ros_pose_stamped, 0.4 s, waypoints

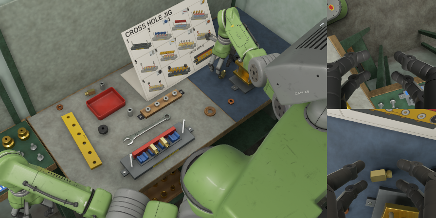R 627 -415 47, 0 0 -100, 25 -97 0, 48, tips 18 -32 147, 18 32 147, -18 31 147, -18 -32 147. L 476 486 134, 0 0 -100, 40 92 0, 35, tips 18 26 147, 18 -25 146, -18 -26 146, -18 25 146. Base. Camera -101 474 1210, 48 -38 -79, -62 -79 1
right_pose: {position: {x: 0.6275, y: -0.4151, z: 0.0468}, orientation: {x: -0.992, y: -0.124, z: -0.002, w: 0.000}}
right_gripper: {position: 0.0479}
right_thumb: {thumb_x: 0.0180, thumb_y: -0.0323, thumb_z: 0.1465}
right_index: {index_x: 0.0184, index_y: 0.0316, index_z: 0.1466}
right_middle: {middle_x: -0.0184, middle_y: 0.0315, middle_z: 0.1466}
right_ring: {ring_x: -0.0184, ring_y: -0.0318, ring_z: 0.1466}
left_pose: {position: {x: 0.4764, y: 0.4858, z: 0.1341}, orientation: {x: -0.202, y: -0.979, z: 0.000, w: 0.001}}
left_gripper: {position: 0.0354}
left_thumb: {thumb_x: 0.0182, thumb_y: 0.0260, thumb_z: 0.1466}
left_index: {index_x: 0.0184, index_y: -0.0254, index_z: 0.1463}
left_middle: {middle_x: -0.0184, middle_y: -0.0255, middle_z: 0.1463}
left_ring: {ring_x: -0.0184, ring_y: 0.0247, ring_z: 0.1461}
base: {forward: 0.0000, left: 0.0000, turn_left: 0.000}

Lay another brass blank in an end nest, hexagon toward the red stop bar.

right_pose: {position: {x: 0.6276, y: -0.4153, z: 0.0380}, orientation: {x: -0.992, y: -0.124, z: -0.002, w: 0.000}}
right_gripper: {position: 0.0515}
right_thumb: {thumb_x: 0.0180, thumb_y: -0.0339, thumb_z: 0.1465}
right_index: {index_x: 0.0184, index_y: 0.0338, index_z: 0.1464}
right_middle: {middle_x: -0.0184, middle_y: 0.0338, middle_z: 0.1468}
right_ring: {ring_x: -0.0184, ring_y: -0.0342, ring_z: 0.1468}
left_pose: {position: {x: 0.4762, y: 0.4859, z: 0.1341}, orientation: {x: -0.202, y: -0.979, z: 0.001, w: 0.001}}
left_gripper: {position: 0.0351}
left_thumb: {thumb_x: 0.0182, thumb_y: 0.0261, thumb_z: 0.1466}
left_index: {index_x: 0.0184, index_y: -0.0260, index_z: 0.1463}
left_middle: {middle_x: -0.0184, middle_y: -0.0253, middle_z: 0.1463}
left_ring: {ring_x: -0.0184, ring_y: 0.0250, ring_z: 0.1462}
base: {forward: 0.0001, left: 0.0001, turn_left: 0.000}
